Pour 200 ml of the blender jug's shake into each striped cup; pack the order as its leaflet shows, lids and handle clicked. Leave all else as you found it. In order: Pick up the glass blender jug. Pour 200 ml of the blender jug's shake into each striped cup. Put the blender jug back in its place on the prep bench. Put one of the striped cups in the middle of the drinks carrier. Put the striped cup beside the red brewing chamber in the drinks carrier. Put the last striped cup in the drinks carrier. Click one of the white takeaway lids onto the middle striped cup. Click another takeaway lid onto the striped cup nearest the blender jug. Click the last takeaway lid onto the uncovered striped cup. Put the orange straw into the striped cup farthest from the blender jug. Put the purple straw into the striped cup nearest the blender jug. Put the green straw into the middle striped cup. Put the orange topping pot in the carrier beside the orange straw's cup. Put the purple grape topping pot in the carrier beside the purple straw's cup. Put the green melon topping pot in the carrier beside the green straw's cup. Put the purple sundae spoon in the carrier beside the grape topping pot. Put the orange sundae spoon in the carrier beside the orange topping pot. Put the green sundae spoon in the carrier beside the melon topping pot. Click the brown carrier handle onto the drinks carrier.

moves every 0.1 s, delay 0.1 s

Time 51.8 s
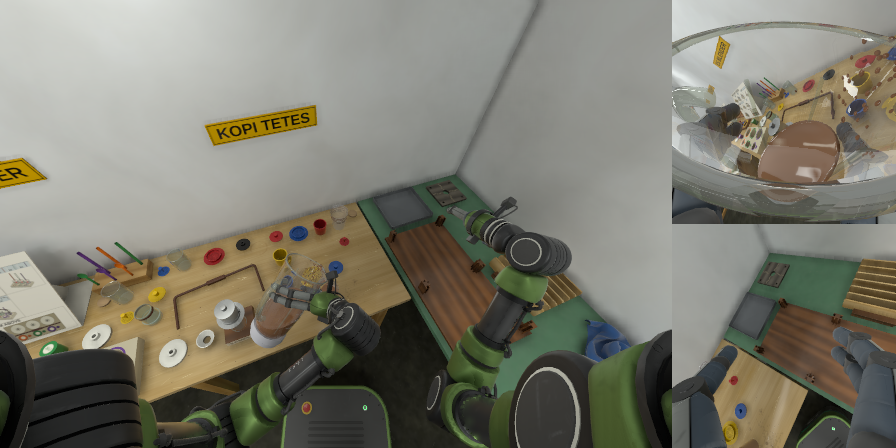C552 R591633355525573563577525441105t500438646i512561646m488561646e561658255 L468650319414527544547577544109t500570645i512443648m488444647e445659243 E500552

L452471554507489498500
L446482557508489497500
L440489554508489497500
L436491549507489497500
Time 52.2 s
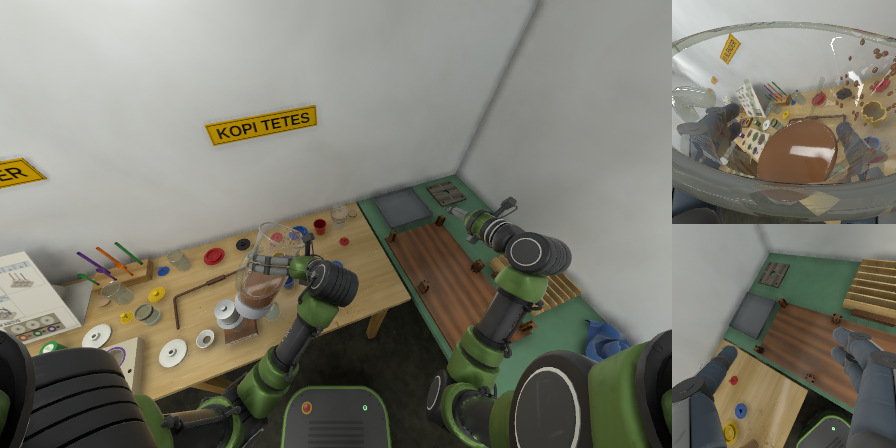C552 R591633355525573563577525441105t500438646i512561646m488561646e561658255 L452640337410528534543570557109t500570645i512443648m488444647e450658250 E500552

L432492542507489497500
L429491537507490497500
L427492531507490497500
L425491526506490497500
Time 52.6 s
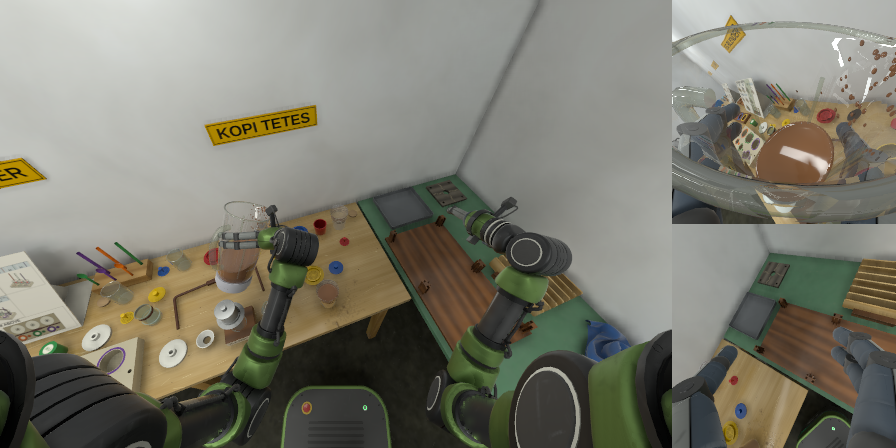C552 R591633354525573563577525441105t500438646i512561646m488561646e561658255 L428638352408530524538562569109t500570645i512443648m488444647e449658258 E500552

L423491520506490497500
L421492515506491497500
L422500509506491497500
L427509504506492497500
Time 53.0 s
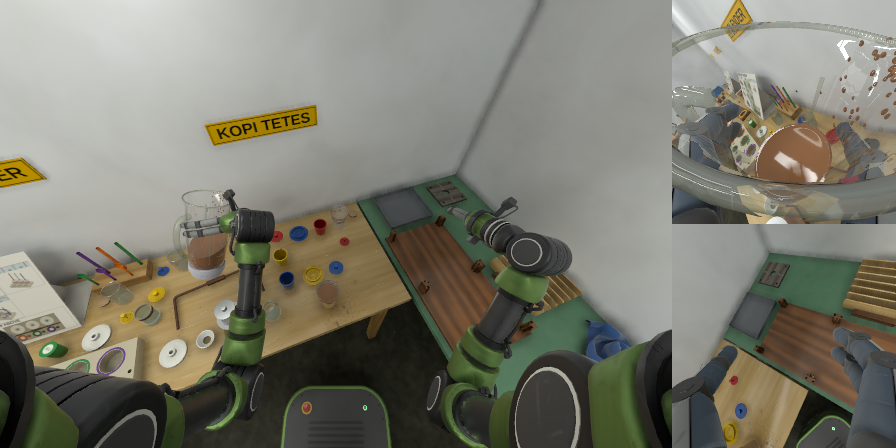C552 R591633354525573563577525441105t500438646i512561646m488561646e562658255 L401636359407532516532554578109t500570646i512443648m488444647e445656264 E500552

L446523500504494498500
L468532498502497499500
L488527498
L498514498500500500500
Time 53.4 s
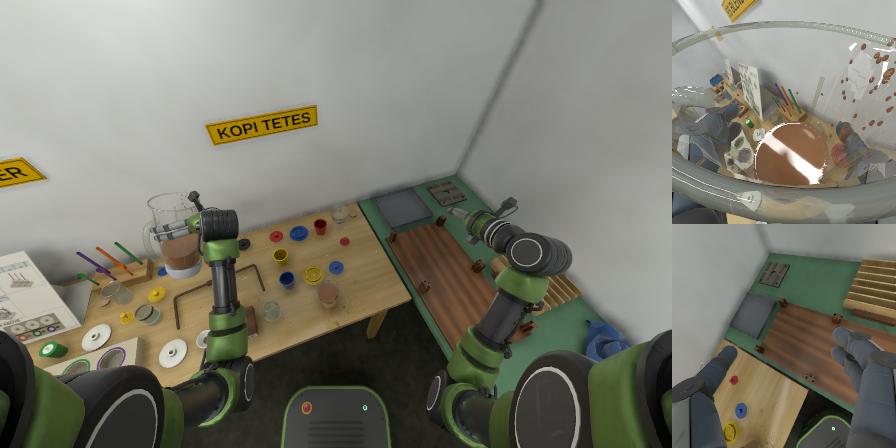C552 R591633354525573563577525441105t500438646i512561646m488561646e562658255 L383645359407534511527549583109t500570646i512443648m488444647e442657261 E500552

L502501499
hold
hold
hold
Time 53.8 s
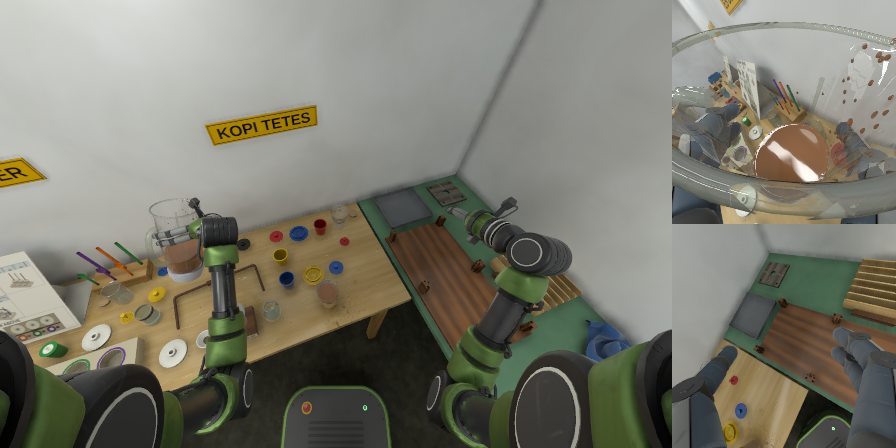C552 R591633354525573563577525441105t500438646i512561646m488561646e562658255 L383648359407534511527548583109t500570646i512443648m488444647e442657261 E500552

hold
L502496498
L503496498
hold
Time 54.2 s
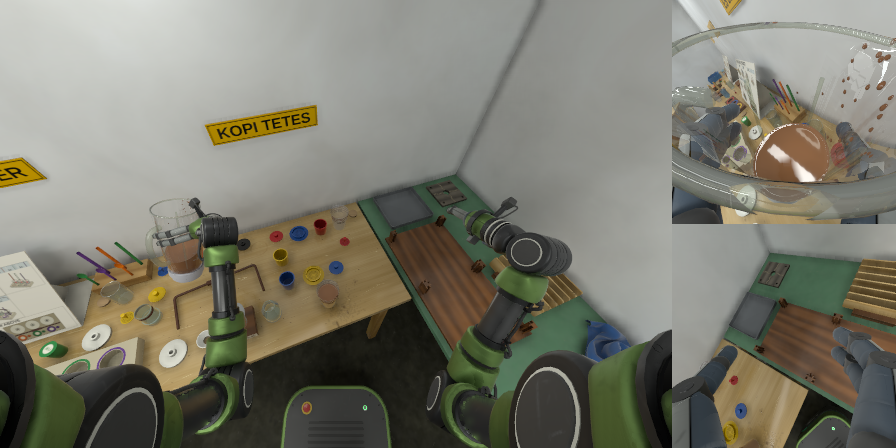C552 R591633354525573563577525441105t500438646i512561646m488561646e562658255 L383648359407534511527548583109t500570646i512443648m488444647e442657261 E500552

hold
hold
hold
B500500498
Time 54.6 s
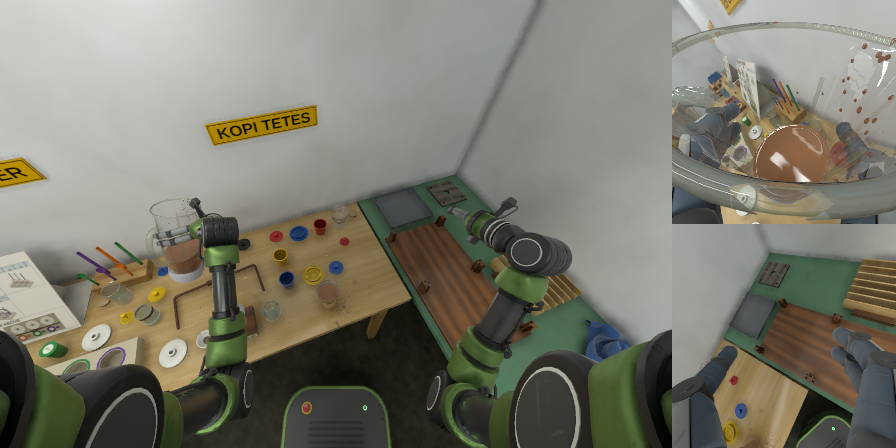C552 R591633354525573563577525441105t500438646i512561646m488561646e562658255 L383648359407534511527548583109t500570646i512443648m488444647e442657261 E500552

B500499489
B500497474
B501494458
B501492446
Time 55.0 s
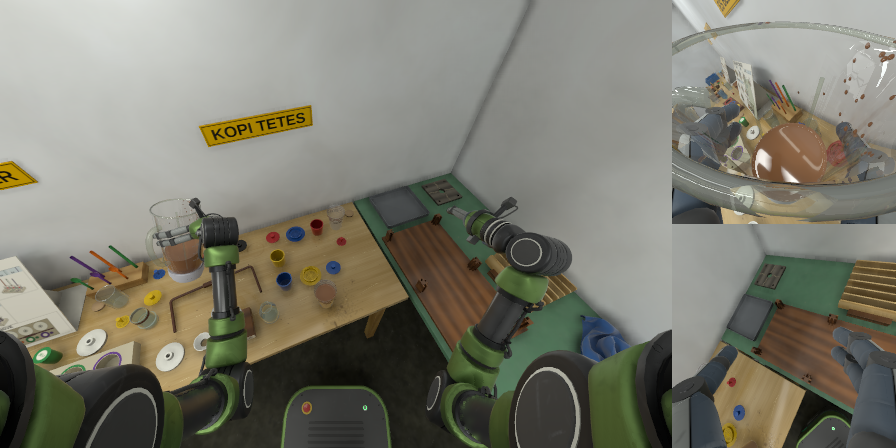C552 R591633354525573563577525441105t500438646i512561646m488561646e564658254 L383648359407534511528548583109t500570646i512443648m488444647e444657262 E500552

L505495499 B501491436
B501491428
L502495498499500499500 B501490424
B501490424
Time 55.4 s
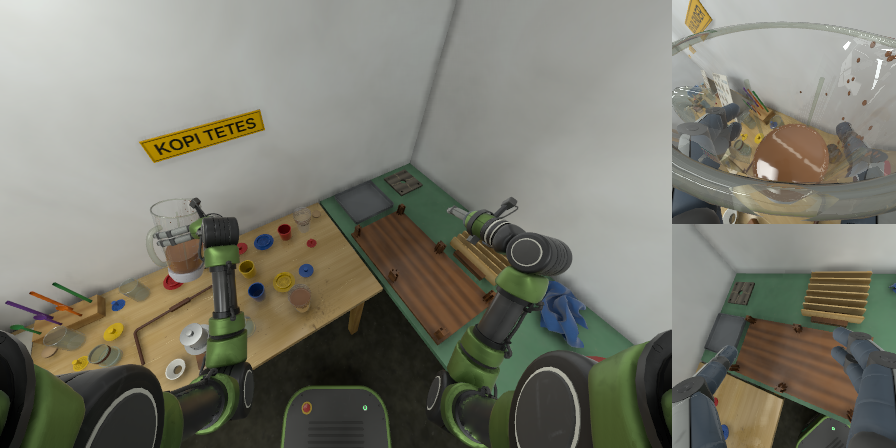C552 R591633354525573563577525441105t500438646i512561646m488561646e563658253 L383647359407534511527548583109t500570646i512443648m488444647e443657262 E500552

B501490427
B501491434
L501497498 B501493444
L501497498499500499500 B501495457
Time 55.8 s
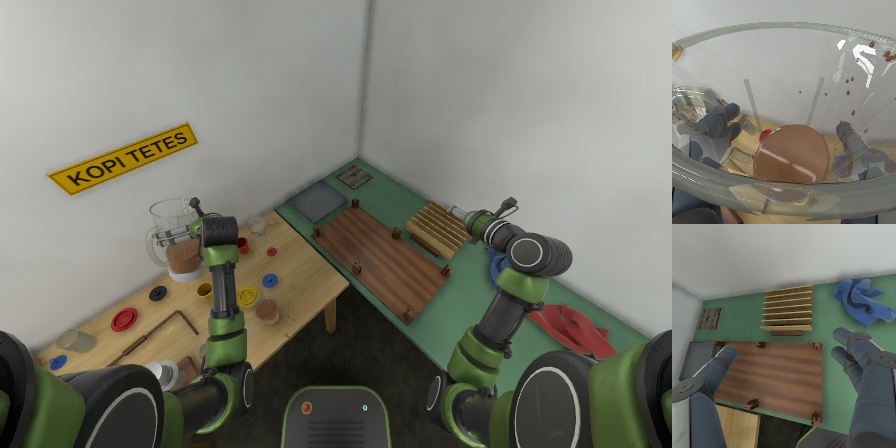C552 R591633354525573563577525441105t500438646i512561646m488561646e562658254 L383647359407535511528548583109t500570646i512443648m488444647e443657262 E500552

B501496471
B500498487
L499497498
hold
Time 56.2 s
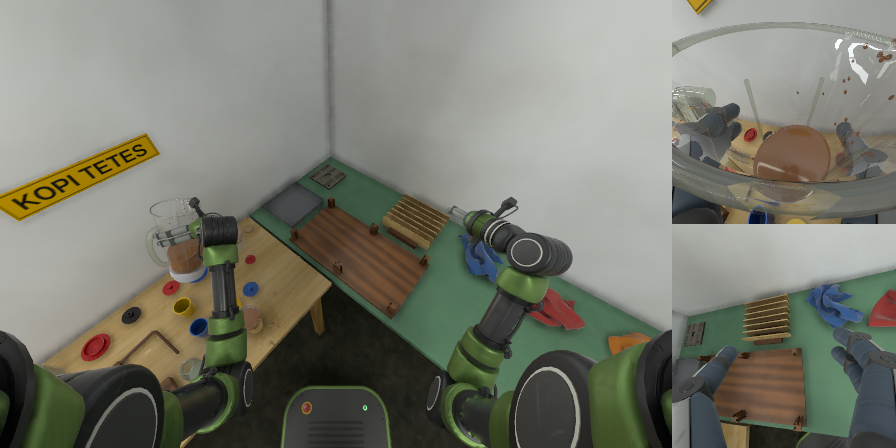C552 R591633354524573563577525441105t500438646i512561646m488561646e561658254 L383647359407536511528547584109t500570646i512443648m488444647e441657261 E500552

hold
hold
hold
hold
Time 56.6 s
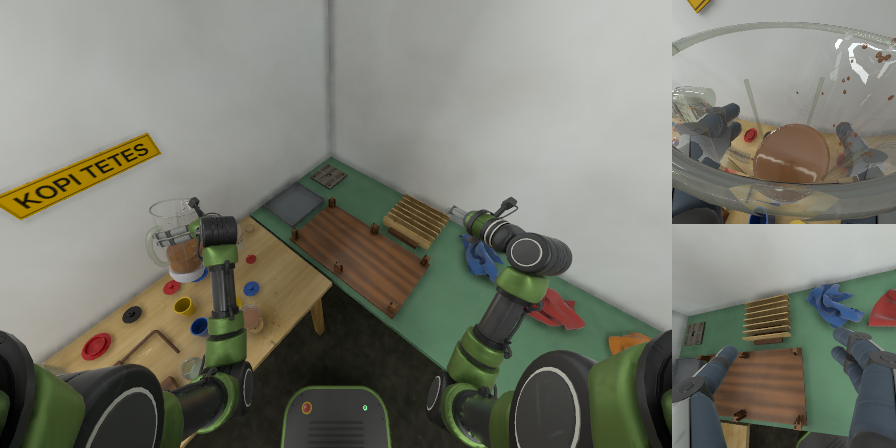C552 R591633354525573563577525441105t500438646i512561646m488561646e562658255 L383648359407536511528547584109t500570646i512443648m488444647e442657261 E500552

hold
hold
R487502510500496503500 L501509499496500501500
R473504523500492506500 L501522499493500502500
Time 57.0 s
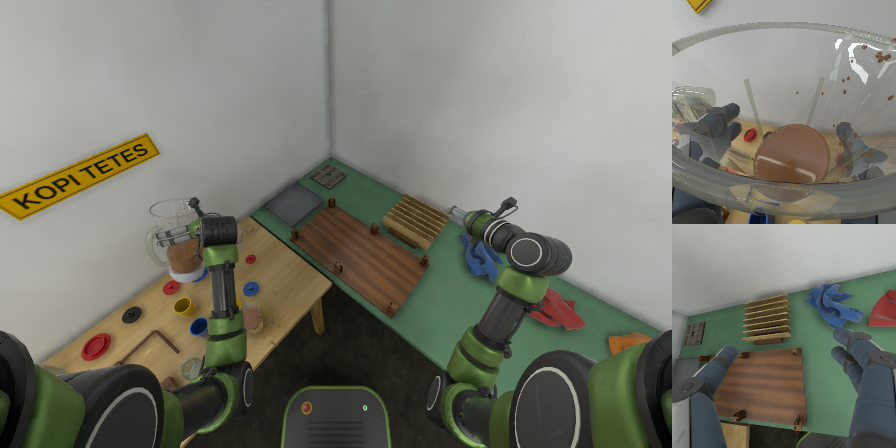C552 R591633354525573563577525441105t500438646i512561646m488561646e562658255 L383648359407536511528547584109t500570646i512443648m488444647e442657261 E500552

R454507537500487509500 L502536500489500504500
R441509544499484511500 L502542501487500504500
R430508545499482513500 L502541501487500504500
R424507542498481514500 L501537500489501503500
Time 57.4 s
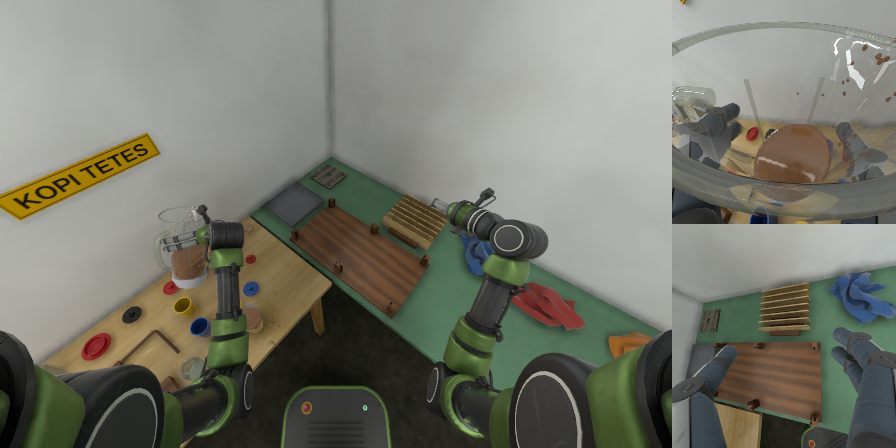C552 R574636367507576565582533453105t500438646i512561646m488561646e562656263 L383660360406533507526557578109t500570646i512443648m488444647e442657260 E500552

R420506536497482514500 L501528499491501503500
R417505531496482514500 L501519499493501502500
R415504526496483514500 L502509499495500502500
R414503521495483514500
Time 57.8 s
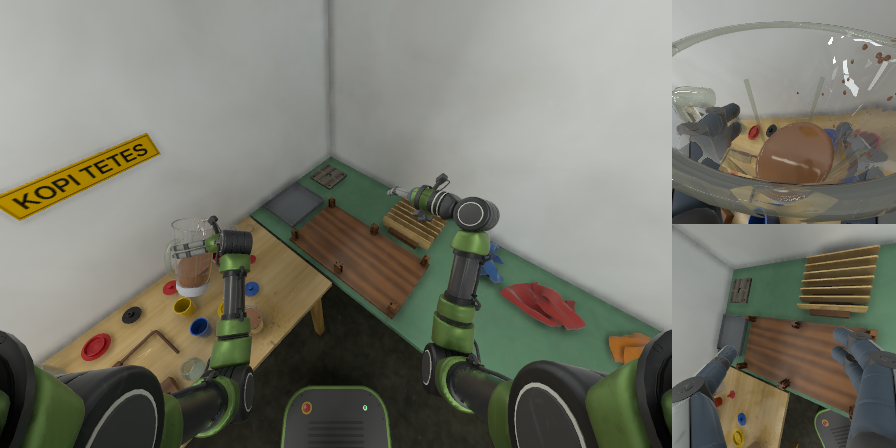C552 R546638380482578560584544468105t500438646i512561646m488561646e560654273 L383671360405531505525565572109t500570646i512443648m488444647e443657259 E500552

R412502515494483513500
R411501510494483513500
R410500505493484513500
R411499500492485512500 L501496498
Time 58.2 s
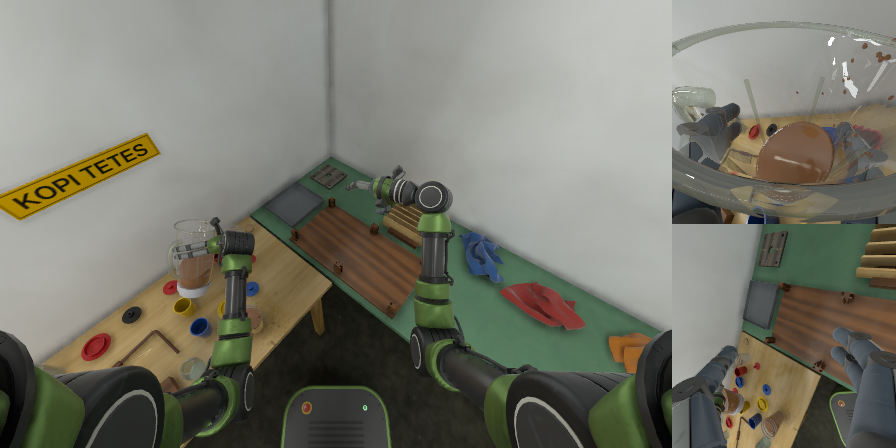C552 R515640386459577549581555481105t500438646i512561646m488561646e553650282 L383672360405530505524565572109t500570646i512443648m488444647e443657259 E500552

R412498495491485511500
R416498490492486510500
R427498488493488509500
R443497488494491508500
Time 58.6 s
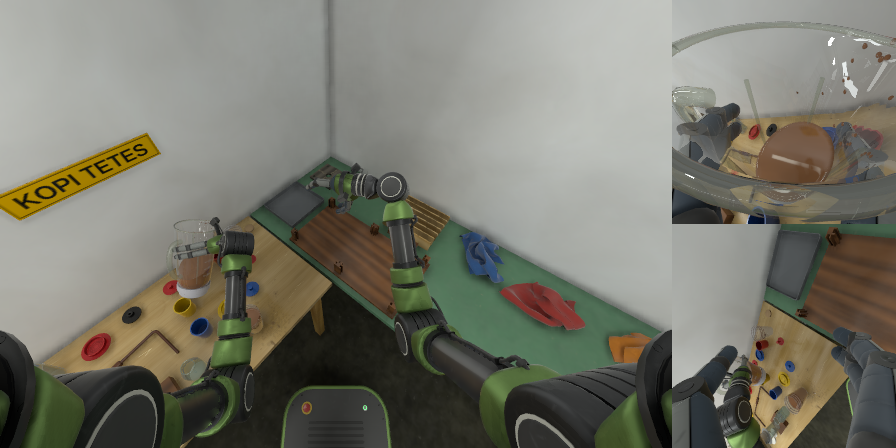C552 R484639384443575532577563489105t500438646i512561646m488561646e545646288 L383672360405530505524565572109t500570646i512443648m488444647e443657259 E500552

R466497491496494505500
hold
R498499497
hold
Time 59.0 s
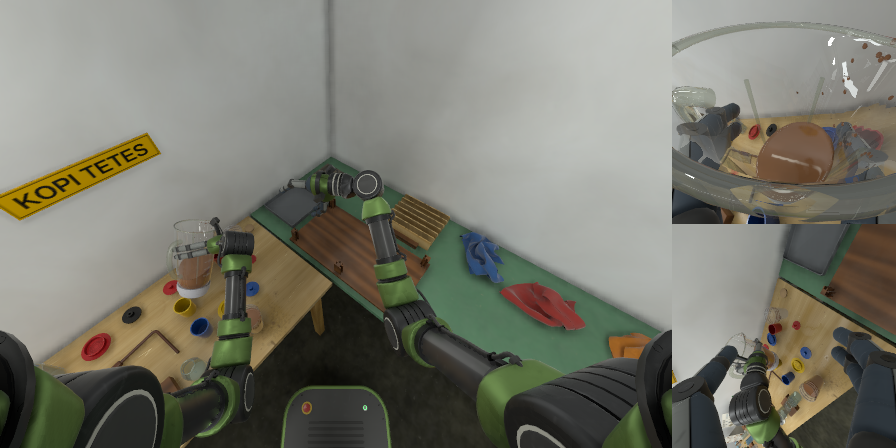C552 R472639382437573525574567491105t500438646i512561646m488561646e542645290 L383672360405531505524565572109t500570646i512443648m488444647e443657259 E500552

hold
hold
hold
hold
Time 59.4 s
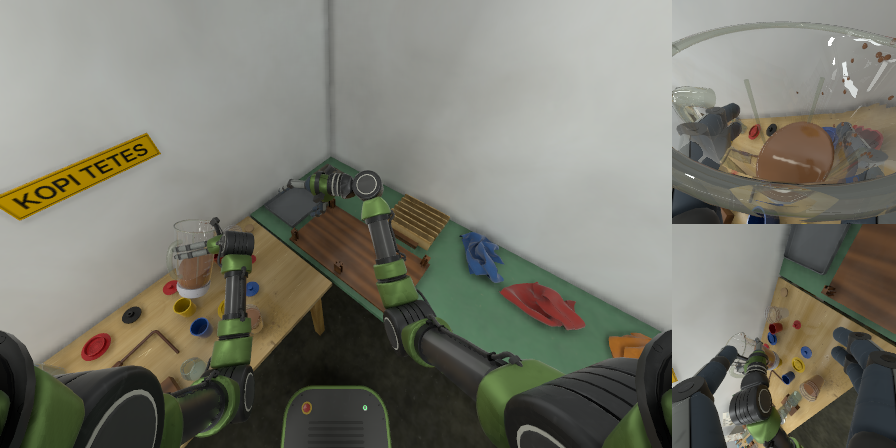C552 R472639382437573525574567491105t500438646i512561646m488561646e542645290 L383672360405530505524565572109t500570646i512443648m488444647e443657259 E500552

R503498498
R504498498 L502495499
hold
hold
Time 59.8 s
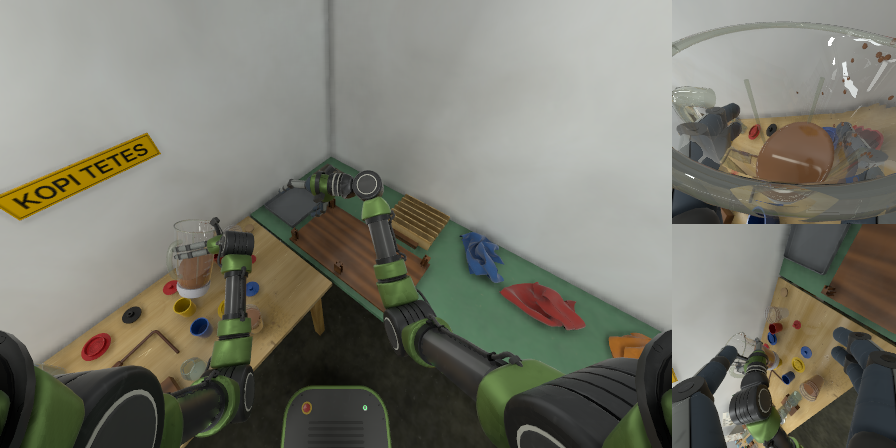C552 R472639382437573525574567491105t500438646i512561646m488561646e542645290 L383672360405530505524565572109t500570646i512443648m488444647e443657259 E500552

hold
L504501502494500501500
L505507506489500503500
L506513511484500504500
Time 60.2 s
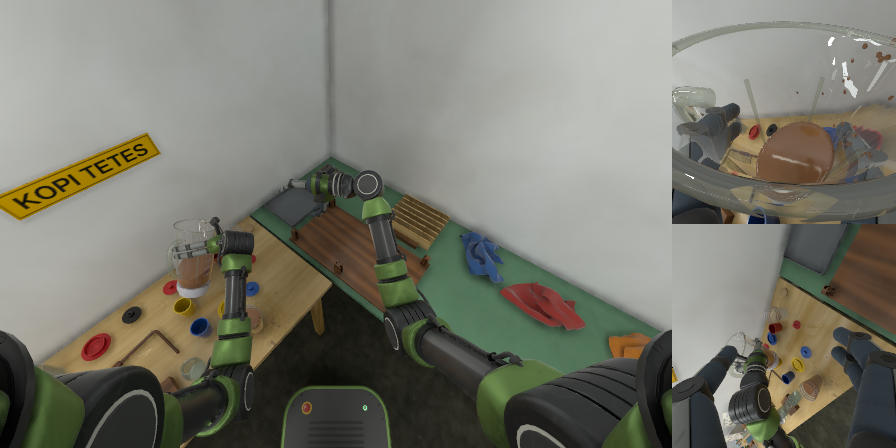C552 R473639382437573525574567491105t500438646i512561646m488561646e542645290 L384672360405530504524567570109t500570646i512443648m488444647e443657261 E500552

R502499499 L507516513482500505500
L507515513482500505500
L507513511483500505500
L505510508485500505500
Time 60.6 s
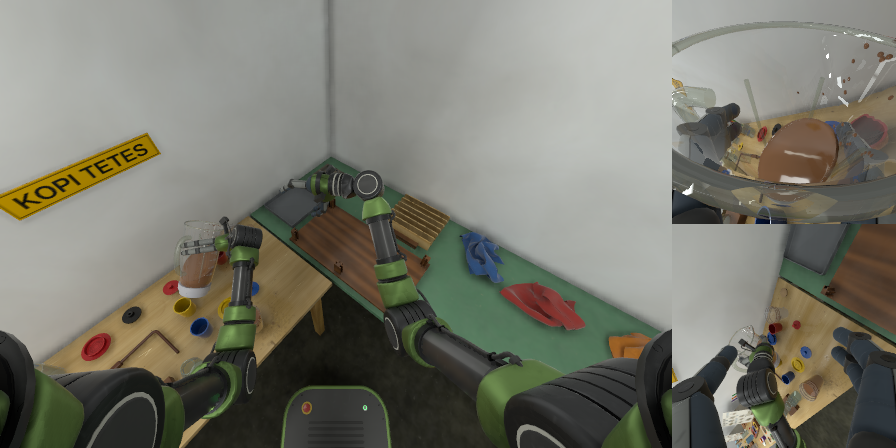C552 R473639382437573525574567491105t500438646i512561646m488561646e542645289 L385679365403525499520580557109t500570645i512443648m488444647e443655270 E500552

L505507506488500504500
L505505505489500503500
L504505504490500502500
L504504504490500503500
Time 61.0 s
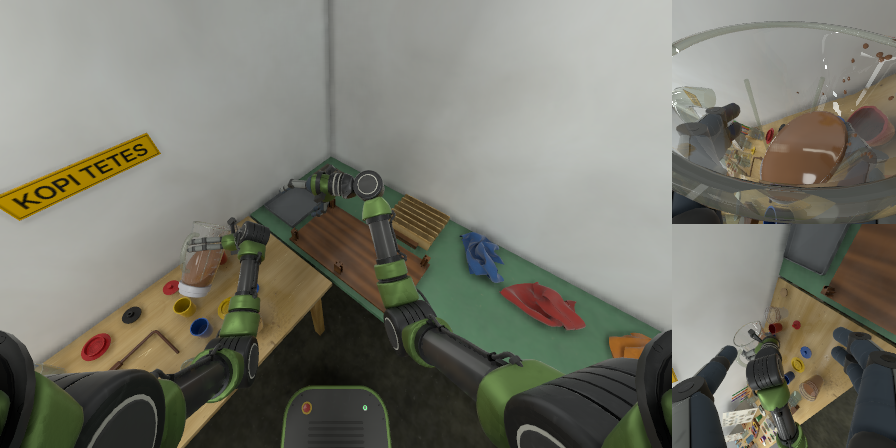C552 R473639382437573525574567491105t500438646i512561646m488561646e542645289 L386682368402521496517587546109t500570645i512443648m488444647e443653276 E500552

L503504503490500503500
L504503503491500503500
L503502502492501502500
hold
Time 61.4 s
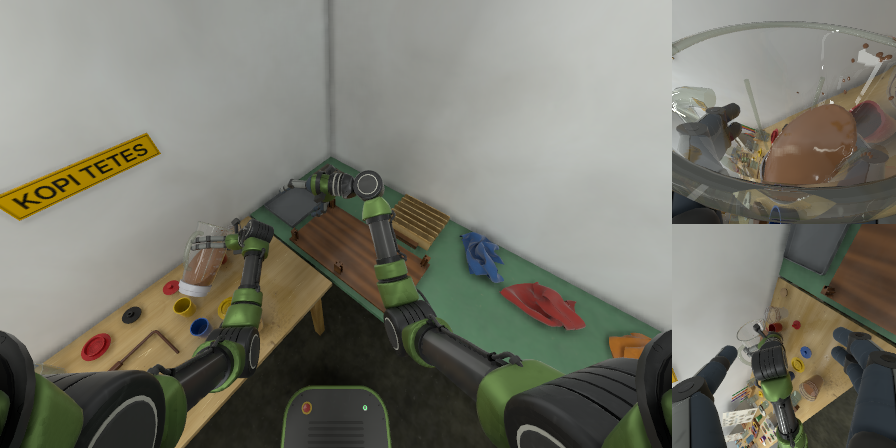C552 R473639381437573525574567491105t500438646i512561646m488561646e542645289 L387685369402518494514591539109t500570645i512443648m488444647e443651279 E500552

hold
hold
hold
L502497498497500501500
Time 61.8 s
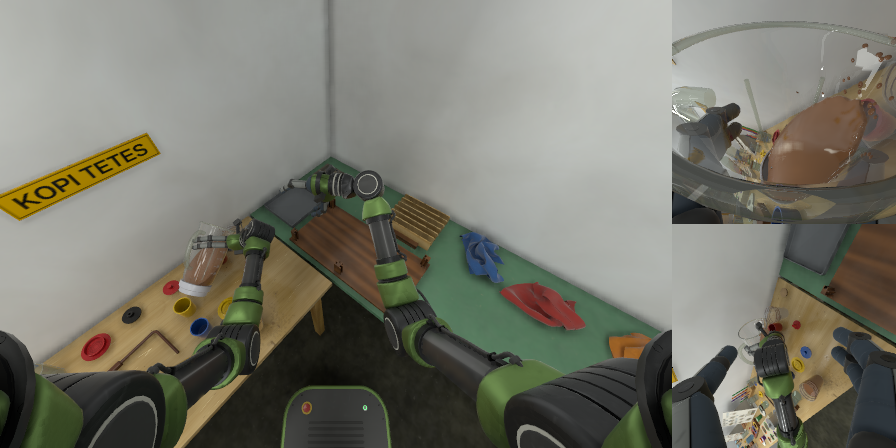C552 R473639381437573525574567491105t500438646i512561646m488561646e542645289 L387685369402517494514592537109t500570645i512443648m488444647e443651279 E500552

hold
L502496499
hold
hold
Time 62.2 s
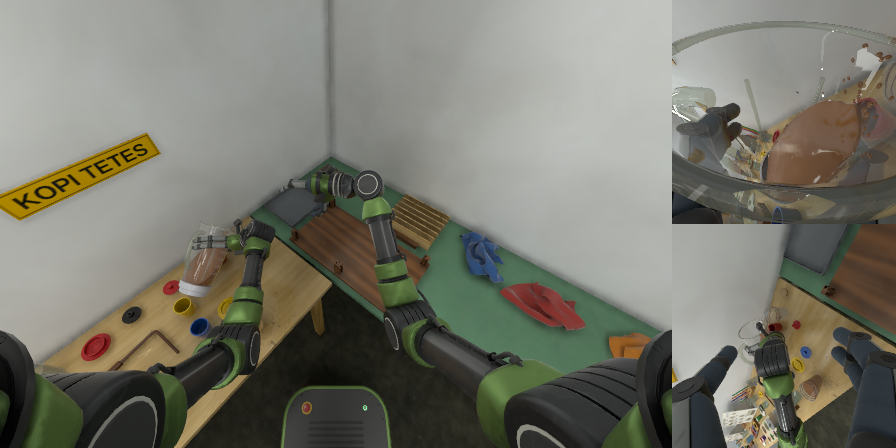C552 R473639381437573525574567491105t500438646i512561646m488561646e542645289 L387686369402517494514592536109t500570645i512443648m488444647e444651280 E500552

L502496498497499501500
hold
hold
hold
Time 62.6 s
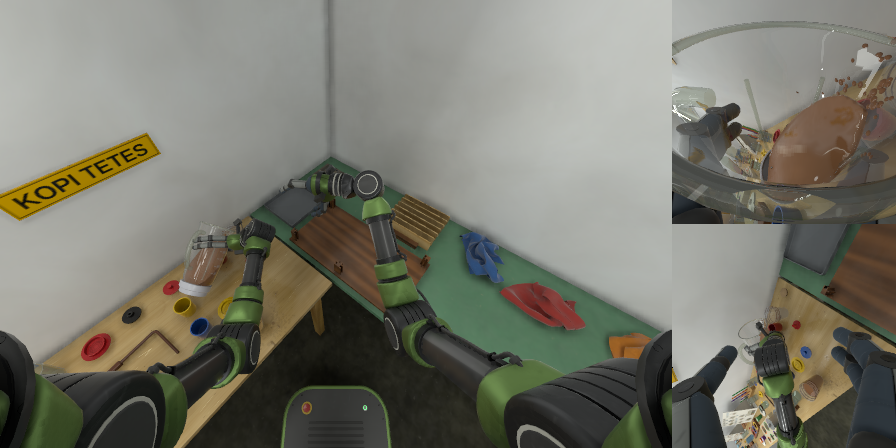C552 R473639381437573525574567491105t500438646i512561646m488561646e542645289 L387685369402517494513592536109t500570645i512443648m488444647e444651280 E500552

L501497499496500501500
L501497500495500502500
L501495500493500502500
L502494501492501502500
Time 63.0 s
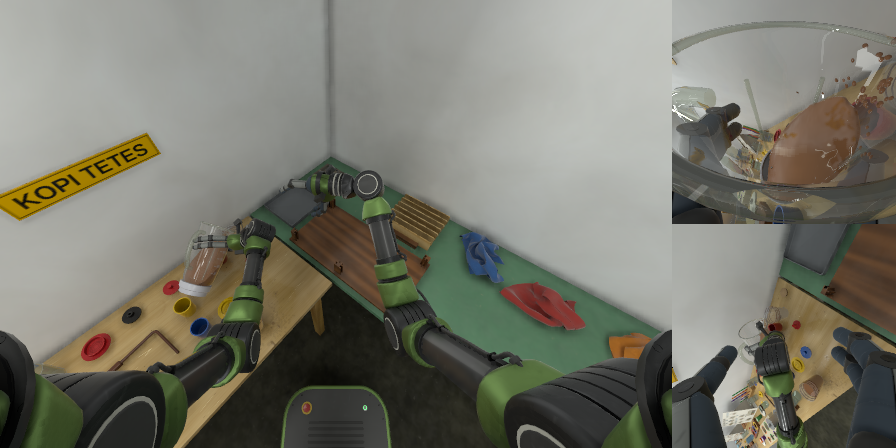C552 R473639382437573525574567491105t500438646i512561646m488561646e542645289 L387686370401516493513593534109t500570645i512443648m488444647e444650281 E500552

L502492501491501502500t500457505i500536498m500532498
L502492501491500503500
L502492501491500503500
L502494500492500503500
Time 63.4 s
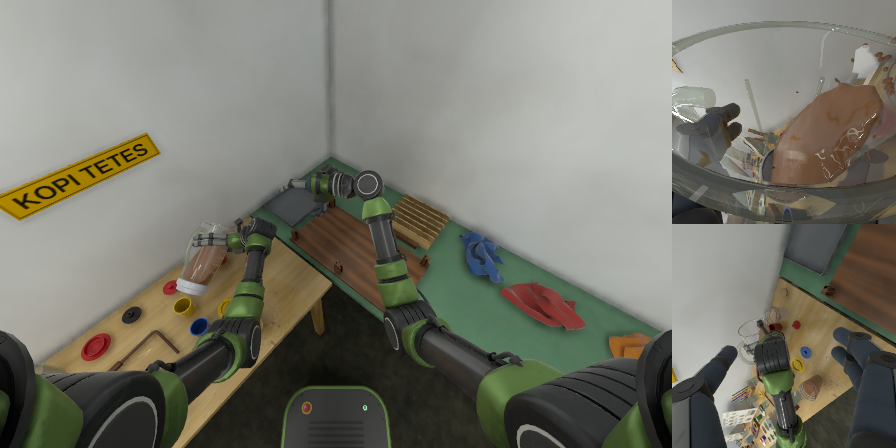C552 R473639381437573525574567491105t500438646i512561646m488561646e542645289 L387684370401513493511596527109t500570645i512443648m488444647e444649284 E500552

L502494500493500502500
hold
L502494500495500501500
hold
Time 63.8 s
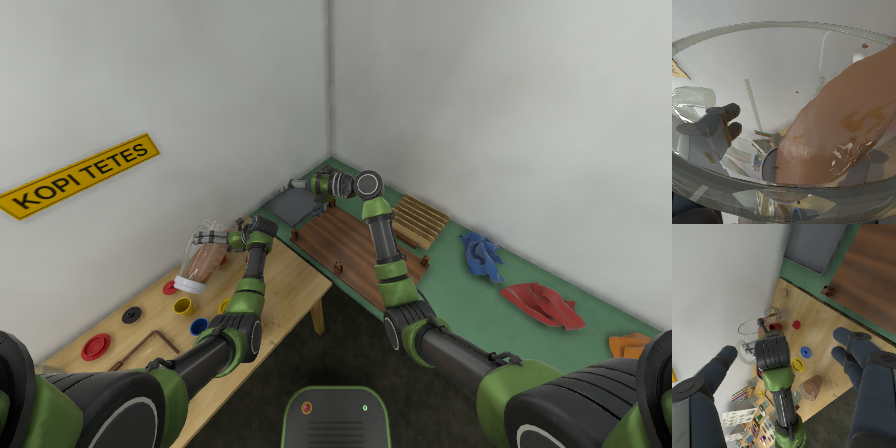C552 R473639381437573525574567491105t500438646i512561646m488561646e542645289 L387683371401511492509597522109t500570645i512443648m488444647e444648285 E500552

L502495499496500501500
hold
L502496498496500501500
hold
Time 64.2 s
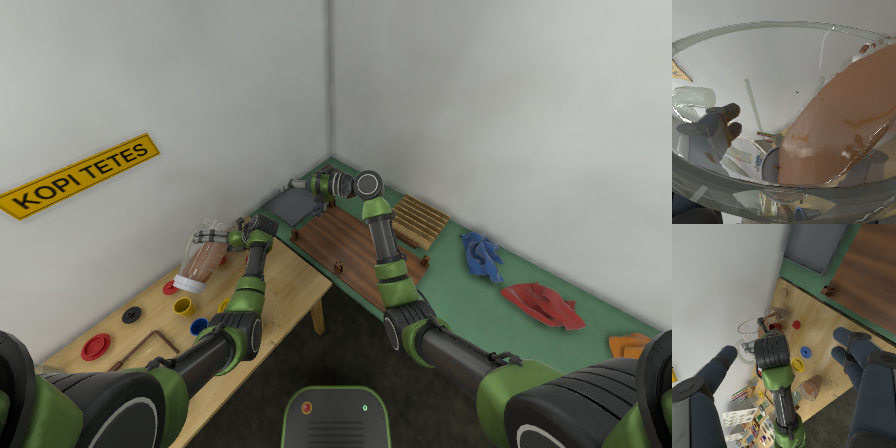C552 R473639381437573525574567491105t500438646i512561646m488561646e542645289 L387683371401511492509597521109t500570645i512443648m488444647e444648286 E500552

L501496499496500502500
L501495499
hold
L502495499497500501500
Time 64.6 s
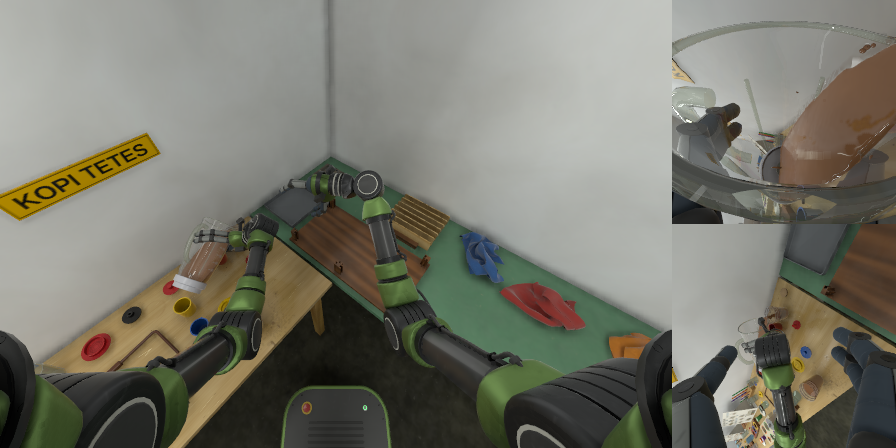C552 R473639381437573525574567491105t500438646i512561646m488561646e542645289 L387683371401510492508598519109t500570645i512443648m488444647e444648286 E500552

L502496499496500501500
hold
L501496499496500501500
L501495499
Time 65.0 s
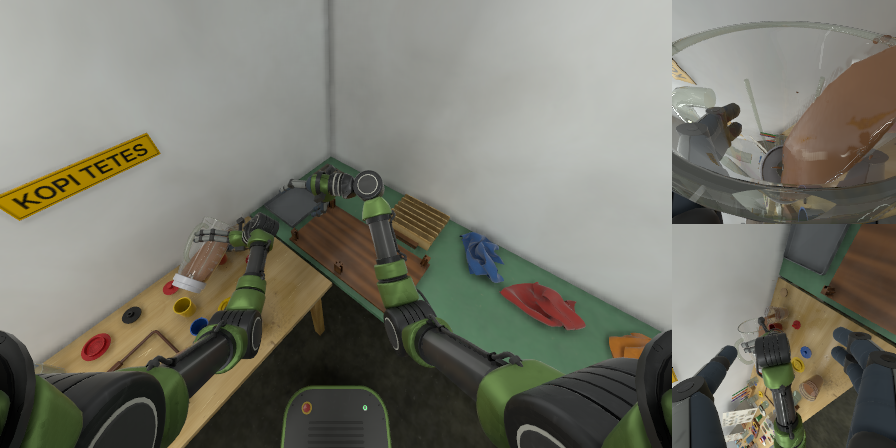C552 R473639381437573525574567491105t500438646i512561646m488561646e542645289 L387683371401509492508598518109t500570645i512443648m488444647e444648287 E500552

hold
L502495499497500501500
L502495499496500501500
hold
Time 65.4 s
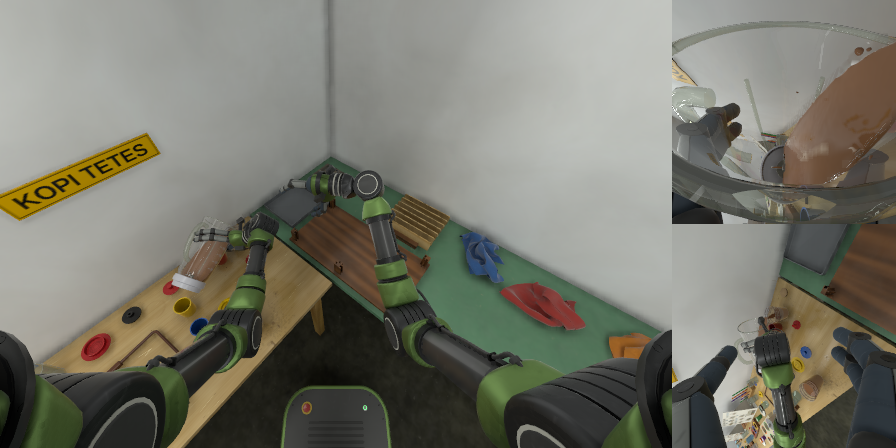C552 R473639381437573525574567491105t500438646i512561646m488561646e542645289 L387682371401509492508598517109t500570645i512443648m488444647e444647287 E500552

L501496499496500501500
L501496499
hold
hold
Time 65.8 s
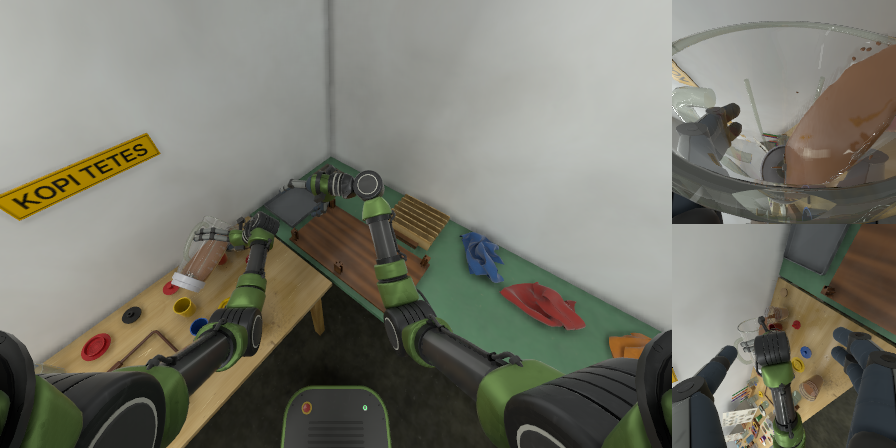C552 R473639381437573525574567491105t500438646i512561646m488561646e542645289 L387682372401509491507599515109t500570645i512443648m488444647e444647288 E500552

hold
hold
hold
hold
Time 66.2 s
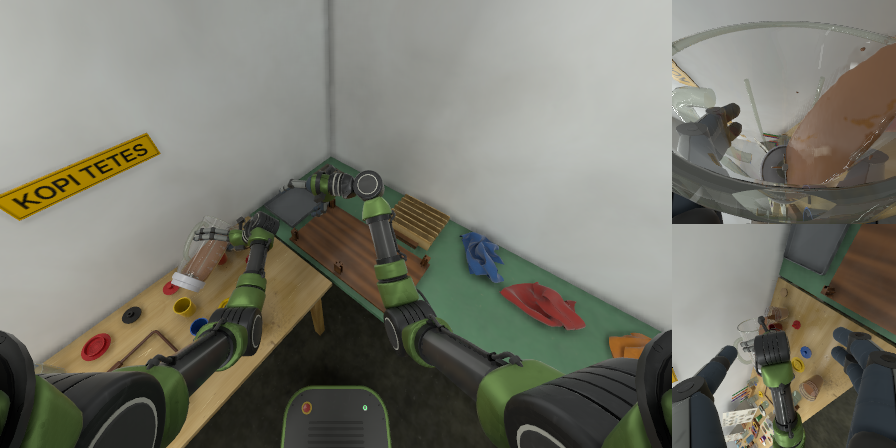C552 R473639381437573525574567491105t500438646i512561646m488561646e542645289 L387682372401509491507599515109t500570645i512443648m488444647e444647288 E500552

hold
hold
hold
hold
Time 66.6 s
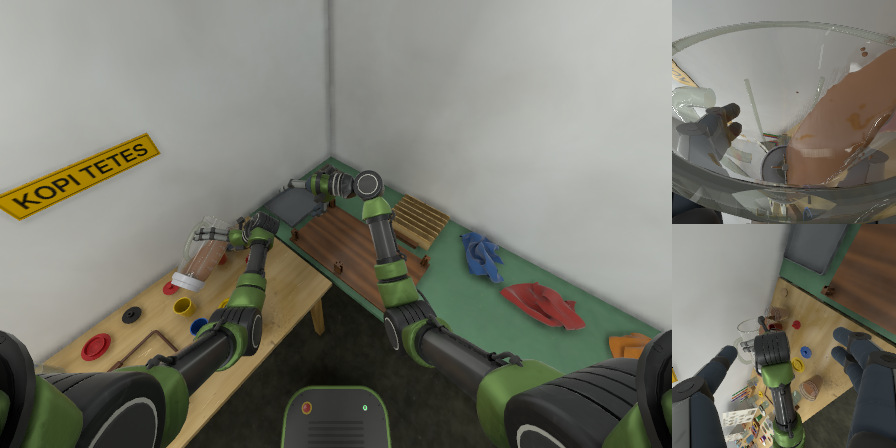C552 R473639381437573525574567491105t500438646i512561646m488561646e542645289 L387682372401509491507599515109t500570645i512443648m488444647e444647288 E500552

hold
hold
hold
hold
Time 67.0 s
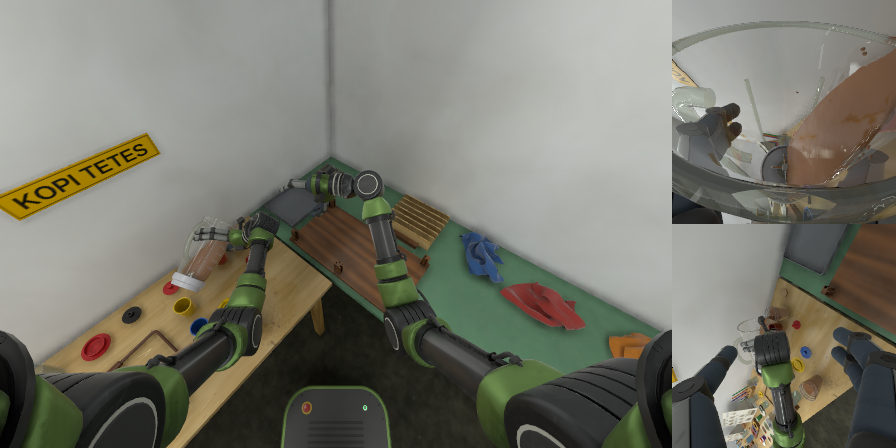C552 R473639381437573525574567491105t500438646i512561646m488561646e542645289 L387682372401509491507599515109t500570645i512443648m488444647e444647288 E500552

hold
L501498498500500500500
L501499497502500500500
L501500495505500499500
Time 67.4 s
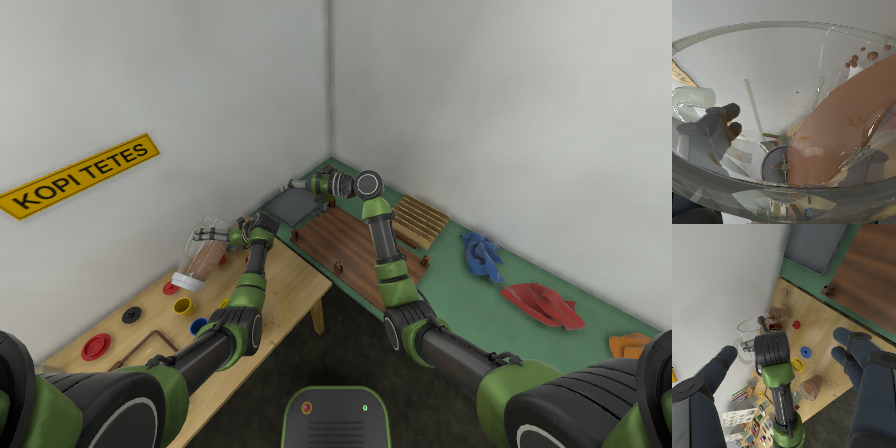C552 R473639381437573525574567491105t500438646i512561646m488561646e542645289 L387682372401509491508598516109t500570645i512443648m488444647e444647287 E500552

L500500494507500498500
L500496494509500497500
L499492492510500497500
L499487491511500497500
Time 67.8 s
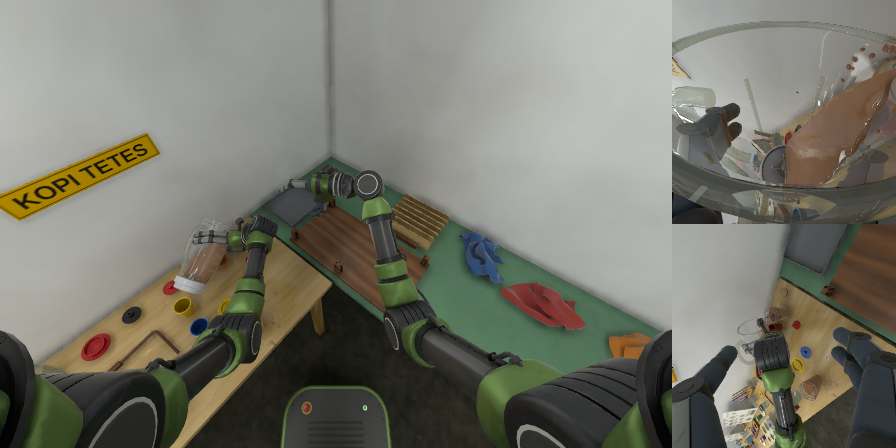C552 R473639381437573525574567491105t500438646i512561646m488561646e542645289 L387683370401513492511596527109t500570645i512443648m488444647e444650282 E500552

L499487489511500497500
L499488490511500497500
L499491491509500497500
L500493493507500498500
